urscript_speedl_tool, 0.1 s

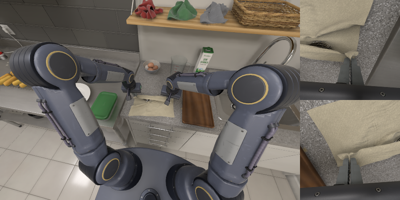R 122 574 433, 1 96 26, -95 -7 29, 3. L -100 575 469, 10 96 25, -99 8 9, 2. Base. Head 11 54. Camera 635, 0 81 59, 100 0 0

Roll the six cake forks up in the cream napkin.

speedl(in_tool([-0.046, 0.005, -0.028, -0.11, 0.26, 0.53]), a=5) # right
rq_move(245) # right
speedl(in_tool([-0.044, -0.001, -0.035, 0.06, 0.29, -0.61]), a=5) # left
rq_move(245) # left
set_base([0.000, 0.000, 0.00])
set_head([0.00, 0.00])
